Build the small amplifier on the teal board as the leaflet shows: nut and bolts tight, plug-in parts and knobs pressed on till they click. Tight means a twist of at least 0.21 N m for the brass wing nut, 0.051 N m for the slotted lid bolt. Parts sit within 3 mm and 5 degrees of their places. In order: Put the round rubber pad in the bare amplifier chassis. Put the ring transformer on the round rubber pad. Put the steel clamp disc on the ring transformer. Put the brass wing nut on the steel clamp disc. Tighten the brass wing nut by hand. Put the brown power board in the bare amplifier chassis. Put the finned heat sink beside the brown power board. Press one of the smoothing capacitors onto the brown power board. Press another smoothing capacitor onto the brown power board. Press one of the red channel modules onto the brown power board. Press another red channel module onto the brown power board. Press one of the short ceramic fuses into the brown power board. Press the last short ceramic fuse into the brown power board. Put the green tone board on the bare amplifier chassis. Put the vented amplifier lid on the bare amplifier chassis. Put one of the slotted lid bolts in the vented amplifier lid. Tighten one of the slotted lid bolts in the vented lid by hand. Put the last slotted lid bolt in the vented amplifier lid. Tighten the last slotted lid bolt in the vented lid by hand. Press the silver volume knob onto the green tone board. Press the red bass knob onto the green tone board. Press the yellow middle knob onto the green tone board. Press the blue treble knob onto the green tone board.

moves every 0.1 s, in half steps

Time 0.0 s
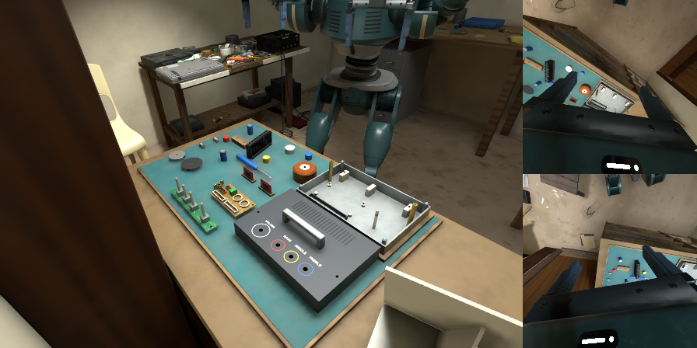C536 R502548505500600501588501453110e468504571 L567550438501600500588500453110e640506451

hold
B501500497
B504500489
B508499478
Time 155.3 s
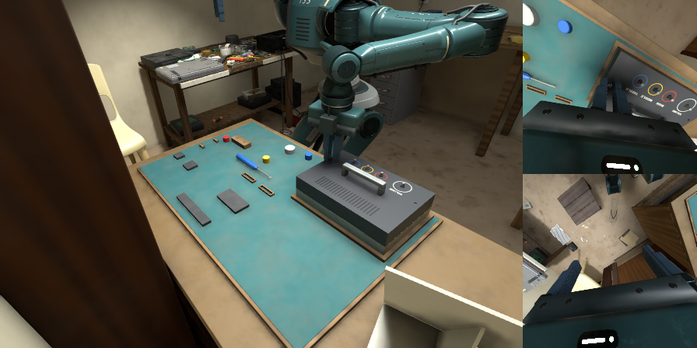C536 R461548565500600501525501403110e485505634 L539602398500600500580500440011e611540416

L500500500502384502500e498502500
L500500500500386502500
L500500500500386500500
L500500500502384500500e502502500
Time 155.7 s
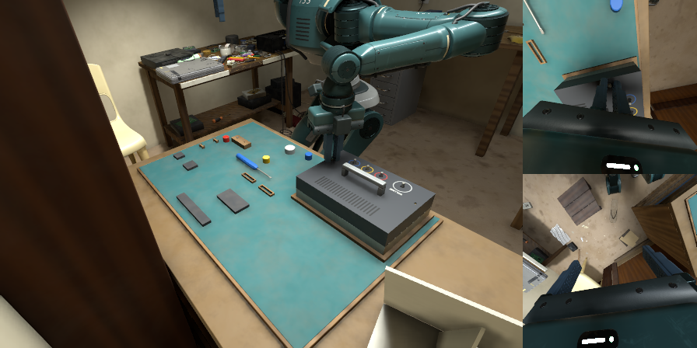C536 R461548565500600501525501403110e485505634 L539602398500600500596500530011e611539416

L500500500502386502500
L500500500500384500500e502506500
L500500500500386500500
L500500500500384500500
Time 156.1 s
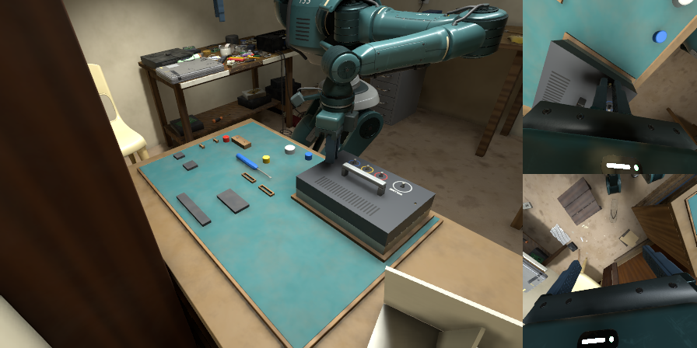C536 R460548565500600501525501403110e485505634 L539602398500600500541500591011e611540416

L500500500502386502500e502498502
L500500500502388502500
L500500500500386500500e502506500
L500500500500384500500
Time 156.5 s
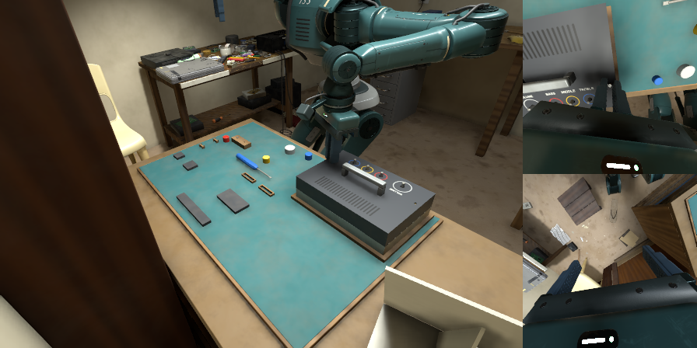C536 R461548565500600501525501403110e485505634 L539602398500600500461500592011e611540416

L500500500500386500500
L500500500502386500500e502502500
L500500500502386500500
L500500500500386500500e502506500
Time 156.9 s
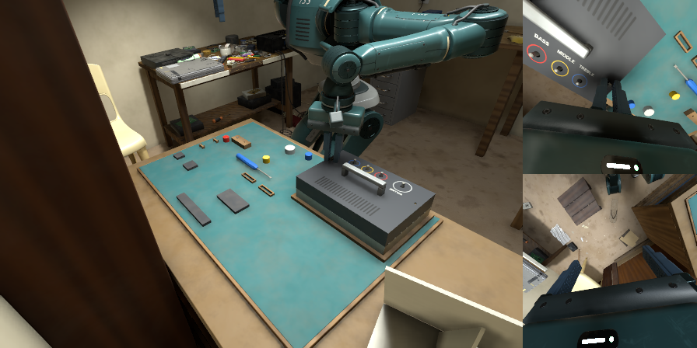C536 R461548565500600501525501403110e485505634 L539602398500600500406500533011e611540416

L500500500500384500500
L500500500500384500500
L500500500500386500500e502500500
L500500500500386502500
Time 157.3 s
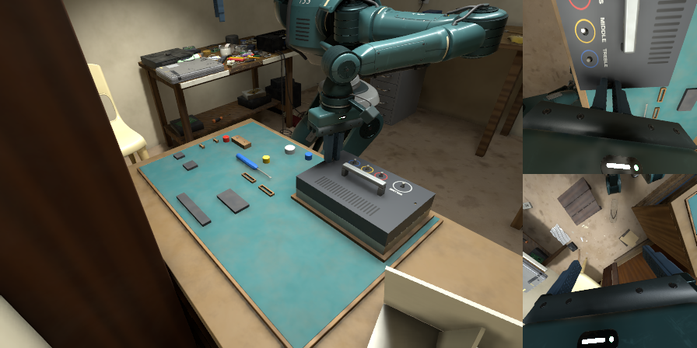C536 R461548565500600501525501403110e485505634 L539602398500600500412500453011e611540416

L500500500502386502500e504504502
L500500500502384500500
L500500500502384500500e496502498
L500500500500402500489
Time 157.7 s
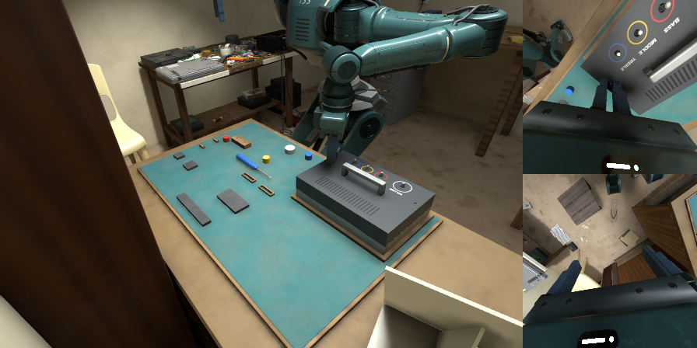C536 R460548565500600501525501403110e485505634 L539602398500600500475500403011e611541416

L500500500500478500500
L500500500500560500500e500500500
L500500500500606500500
L500500500500616500500e500504500
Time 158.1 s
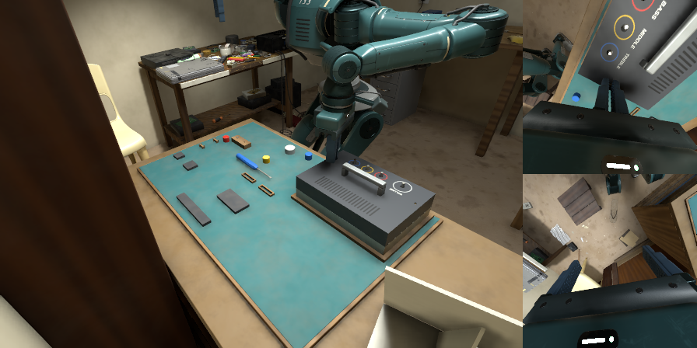C536 R461548565500600501525501403110e485505634 L539602398500600500447500415006e611540416

L500500500498616500500
L500500500498616500500
L500500502498614500500e500504500
L500500502498616498500
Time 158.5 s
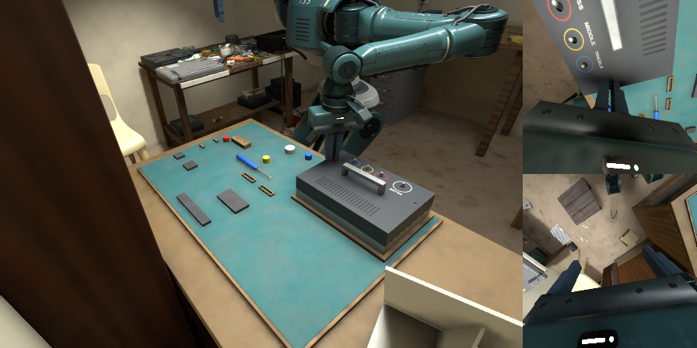C536 R460548565500600501525501403110e485505634 L539602398500600500400500494006e611541416

L500500502500616500500
L500500502500614500500e498498500
L500500500500614500500
L500500500500614500500e500504500
